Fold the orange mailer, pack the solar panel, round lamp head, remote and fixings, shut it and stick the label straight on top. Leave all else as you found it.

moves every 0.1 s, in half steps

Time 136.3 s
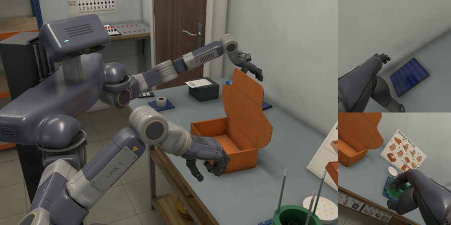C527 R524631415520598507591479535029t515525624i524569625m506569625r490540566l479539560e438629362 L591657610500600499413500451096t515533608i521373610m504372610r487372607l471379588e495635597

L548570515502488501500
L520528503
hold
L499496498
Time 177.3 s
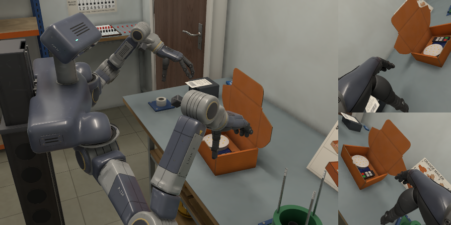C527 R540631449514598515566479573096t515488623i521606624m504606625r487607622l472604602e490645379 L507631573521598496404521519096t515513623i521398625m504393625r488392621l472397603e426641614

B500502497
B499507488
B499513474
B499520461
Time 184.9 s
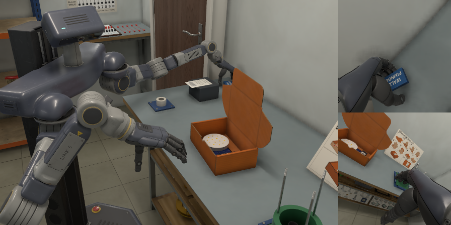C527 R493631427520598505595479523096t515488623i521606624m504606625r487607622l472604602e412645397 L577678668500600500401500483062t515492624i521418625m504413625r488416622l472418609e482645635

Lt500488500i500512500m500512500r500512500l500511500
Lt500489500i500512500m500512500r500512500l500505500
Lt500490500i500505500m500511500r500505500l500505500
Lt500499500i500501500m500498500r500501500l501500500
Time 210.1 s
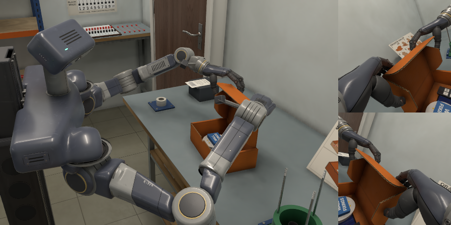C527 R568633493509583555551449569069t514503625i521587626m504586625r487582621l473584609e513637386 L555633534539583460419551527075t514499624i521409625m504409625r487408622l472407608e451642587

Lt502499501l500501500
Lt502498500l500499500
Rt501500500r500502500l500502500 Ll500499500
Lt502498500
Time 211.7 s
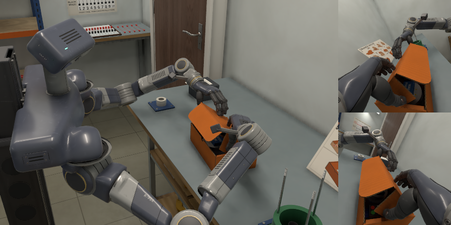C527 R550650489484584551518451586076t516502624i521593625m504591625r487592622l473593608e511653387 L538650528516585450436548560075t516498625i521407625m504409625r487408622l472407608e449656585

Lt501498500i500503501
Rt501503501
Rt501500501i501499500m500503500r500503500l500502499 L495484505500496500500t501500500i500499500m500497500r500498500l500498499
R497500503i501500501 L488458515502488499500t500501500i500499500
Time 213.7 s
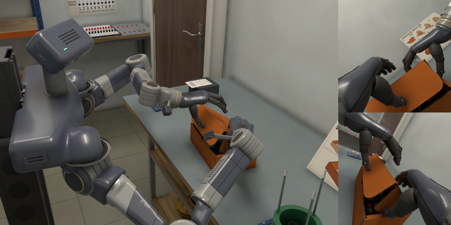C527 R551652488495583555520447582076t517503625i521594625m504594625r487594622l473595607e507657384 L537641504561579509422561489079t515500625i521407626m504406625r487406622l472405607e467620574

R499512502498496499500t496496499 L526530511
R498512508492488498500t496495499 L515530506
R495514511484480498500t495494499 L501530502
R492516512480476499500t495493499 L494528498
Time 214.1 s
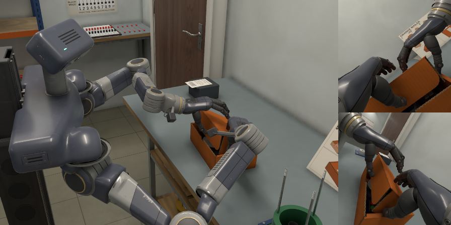C527 R550653489490588546511455588075t517503625i520592626m504594625r487594622l473595607e510654387 L540648505560579509421561489080t515501624i521407626m504406625r487406622l472405607e467625574

R492518508480476497500t495493499i501498500 L490524499
R490520491489484493500t494493499 L478510496e500502500
R488522474496496491500t494492499i502499500 L466494497t500498500e495488505
R477522471489504489500t494489499 L461480508500504506500
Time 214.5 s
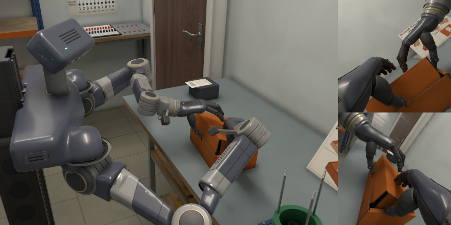C527 R548654487491592539502461592069t513511625i521596625m504594625r487594622l473595607e512650388 L534649505560579508421561490079t515500625i521407626m504406625r487406622l472405607e467625575

R467522478476512489500t496483498e488472468 L461474522499510512500t500499500
R461520491467518493500t500478497e498444479 L462468541500514516500
R460504503466522495500t504498499i501496501e503424488 L461462558499516520500t500501500
R460500510463524498500t504505501 L460462564498516522500
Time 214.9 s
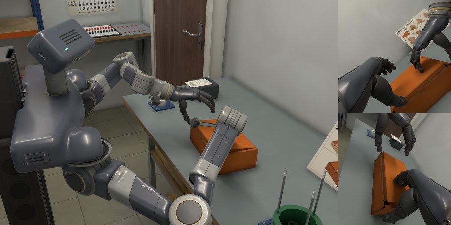C527 R540658484500599515515485598084t513494623i522593626m504595625r487594622l473595607e511639383 L526642515549587502413549498079t515500624i521407626m504406625r487406622l472405607e452622585

R463502513465526501500t503507501 L460464564498516522500e417520544
R474512512473520501500t502504501m501499500 L460478576500516521500e420552540
R488520507483512502500i500499500 L459494590501516519500e412558534
R495514505491504502500i499501500e506494510 L455500596501516519500e408546525
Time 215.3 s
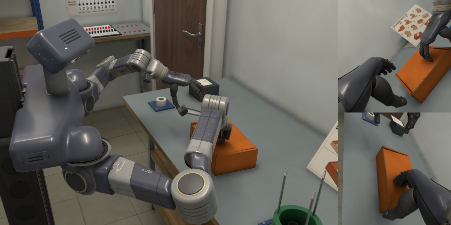C527 R536659486500600499528501596077t515500624i522591626m504593624r487594622l473595607e513625387 L516639533535594497407535509079t515500624i521407626m504406625r487406622l472405607e433630594

R496512499495500503500i499503500m501500501e504502507 L455500597503516519500e419536515
L458502599503516519500e434530507
R498508499i499504499 L462502591503514519500e451524503
R498484499 L474502555503510513500e477510500
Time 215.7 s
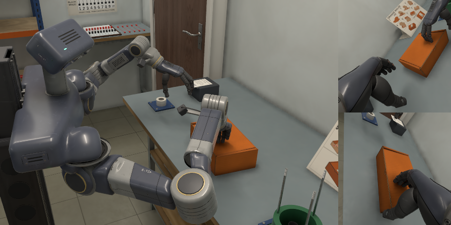C527 R536659486500600498528502596079t515500625i521593626m504594625r487594622l473595607e513625387 L507639553521598495404522520079t515500624i521407626m504406625r487406622l472405607e417637597

R500456492498500501500 L491500516
R510440457514504495500
R520440418527510491500i500499500e452526416
R527446402534514489500m499500500e437546404
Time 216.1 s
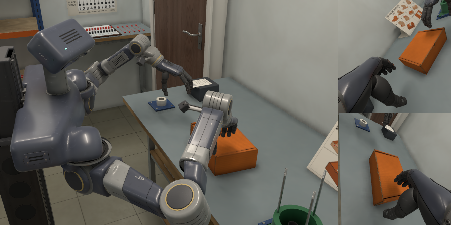C527 R539647475504599511533488594079t515500625i521594625m505593625r487594622l473595607e508626379 L506639554520598496404521521079t515500624i521407626m504406625r487406622l472405607e416637597

R527452410532512488500e437552419
R515470446519508493500e462532456
R505490483
hold
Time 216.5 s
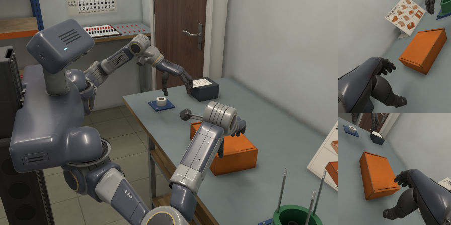C527 R542642465510597523537475590079t515500625i521594625m504593625r487594622l473595607e499633367 L507639554520598496404521521079t515500624i521407626m504406625r487406622l472405607e416637597

hold
L501512550502486486500t500496500i500502500m500504500r500504500l500504501
L505524603504472470500t500488500i500510500m500512500r500512500l500511502e432570490
L505530624503468466500m500512500r500512500l500510502e431586481
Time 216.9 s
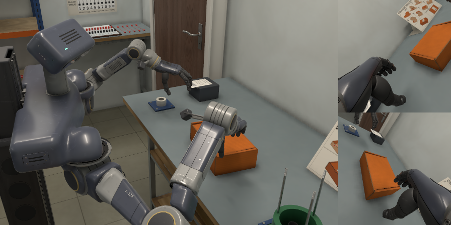C527 R542642465510597522537476590079t515500625i521594625m504593625r487594622l473595607e499633368 L508642569534594501406534508065t515493625i521413626m504414625r487414622l472413609e409645596

L505528624503470466500t500489500i500509500m500512500r500512500l500514501e443590472
L506530620505468466500t500490500i500510500m500512500r500511500l500506500e451590466
L507530618506468464500t500490500i500511500m500505500r500505500l500504500e467588460
L507530618506468464500t500498500i500505500m500505500r500505500l500503500e483586456
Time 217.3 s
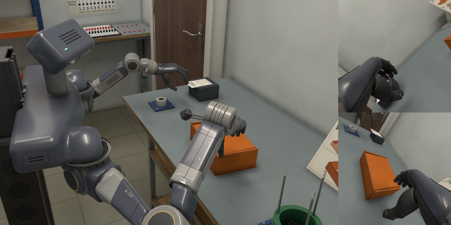C527 R542642466510597522537476590079t515500625i521594625m504593625r487594622l473595607e499633368 L511649596556582514419558488041t515481625i521425626m504425625r487425622l472421609e398665588

L509530619505468466500t500497500i500504500r500502500l500504500e496578455
L511532613505470468500i500504499m500502500e507568458
L512536601504474470500t500491498i500507498m500502499e515560461
L513544572504482476500t500498500i500500499m499500500e516550465
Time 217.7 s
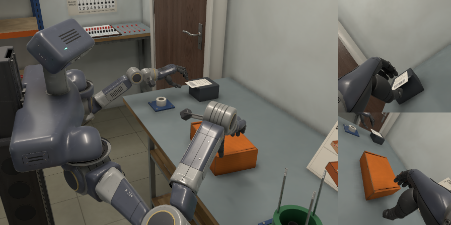C527 R542642466510597522537476590079t515500625i521594625m504593625r487594622l473595607e499633368 L514656621569566529438575475032t515476624i521431625m504428625r487427622l472425609e399680579

L515546544505488483500i500498500e514538473
L509528519i500497501e508522486
L503506505501498496500e504506495
L499498498e502500499
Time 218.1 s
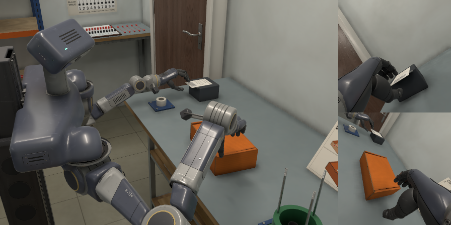C527 R542642466510597522537476590079t515500625i521594625m504593625r487594622l473595607e499633368 L516661625572562533444579474036t515478625i521428625m503428625r487427622l472425609e400685576

Le502500501
Lm501500500
R498498499 L502498501t500495500i500504500m501504500r500505500l500504500
L513500506t500494500i500505500m500505500l500505500
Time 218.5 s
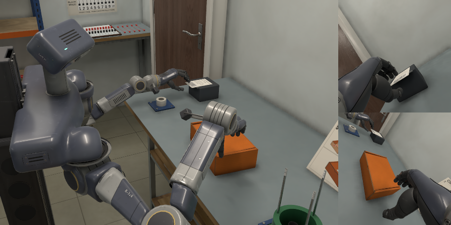C527 R542642466510597522537476590079t515500625i521594625m504593625r487594622l473595607e499633368 L517661625572562533444579474031t515476625i521430625m504430625r487429622l472427609e400685576

L526502511i500505500m500505500r500506500l500505500
L532502513500498500500t500495500i500505500m500505500r500506500l500505500
L530502512t500495500i500505500m500505500r500506500l500505500
L521502508i500505500m500505500r500506500l500505500
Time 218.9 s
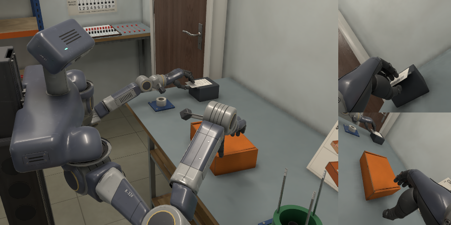C527 R542642466510597522537476590079t515500625i521594625m504593625r487594622l473595607e499633368 L524662628571562533444579474018t515469625i521436625m504436625r487437622l472434609e406683578

L509500505t500495500i500505500m500505500r500506500l500505500
L502498501t500495500i500505500m500505500r500506500l500505500
Lt500495500i500505500m500505500r500506500l501506500
Lt500495500i500506500m500505500r500506500l501506500
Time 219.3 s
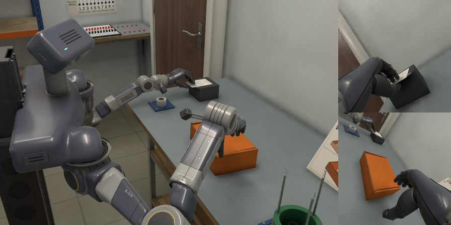C527 R542642466510597522537476590079t515500625i521594625m504593625r487594622l473595607e499633368 L525662628571562533444579474007t515464625i521442626m504442625r487444622l472441609e407683578

Lt500495500i500506500m500505500r500506500l500506500
Lt500494500i500501500m500501500l500505500
L498500499500498500500t500496499i500503499m500502499r501502499l500505500
L500502500t501489496i499507497m500503498r501504498
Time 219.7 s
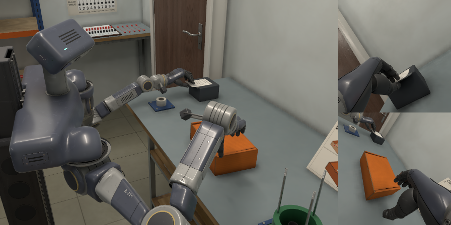C527 R542642466510597522537476590079t515500625i521594625m504593625r487594622l473595607e499633368 L525662628571561534445579474003t515462625i521444626m504444626r487446623l472447609e408683578

Lt501484493i499510496m500505497r501505498
Lt502483493i499511496m500506497r501505498
Lt502487495i499511496r501506497
hold
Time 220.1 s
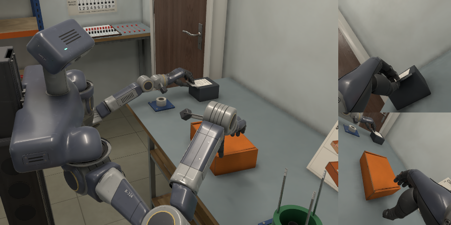C527 R542642466510597522537476590079t515500625i521594625m504593625r487594622l473595607e499633368 L525661628571561534445579474000t515458623i521445626m504445625r487447622l472448609e408683578

L496502499
L491494495r501505498
L484480491
L475460487
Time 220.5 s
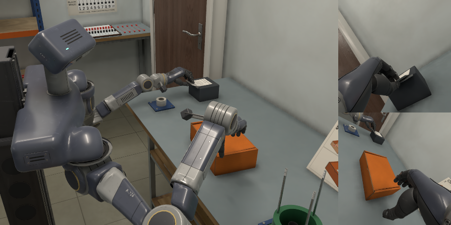C527 R543642466509597522537476590079t515500625i521594625m504593625r487594622l473595607e499633368 L524660628571562534444579474000t515458623i521446625m504445625r488447622l472448609e408683578

L467442485500500500500
L473432486t501488495m501503499r500501500l500501500
L480424488
L484416491e499456533
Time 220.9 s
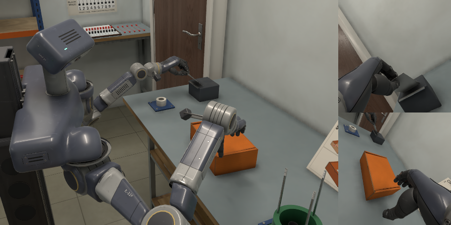C527 R542642466510597522537476590079t515500625i521594625m504593625r487594622l473595607e499633368 L518643625571562534444579473000t516457623i520447625m504446625r488451621l472449609e406679581

L486416492e499450533
L489444493
L495480496
hold
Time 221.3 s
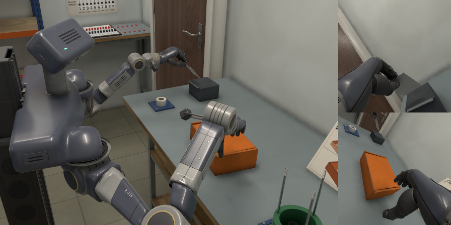C527 R542642466510597522537476590079t515500625i521594625m504593625r487594622l473595607e499632368 L516634624571562534444579473000t516457623i520447625m505446625r488451621l472449609e406672586

hold
hold
hold
hold
